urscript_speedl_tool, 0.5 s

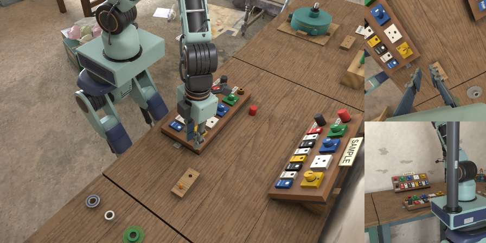R 44 650 529, 0 100 1, 59 1 -81, 26. Base. Camera 777, 1 74 68, 100 -2 0

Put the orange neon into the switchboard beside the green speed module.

speedl(in_tool([-0.162, 0.104, 0.101, 0.00, 0.00, -0.42]), a=5)
rq_move(208)
set_base([0.000, 0.000, 0.000])
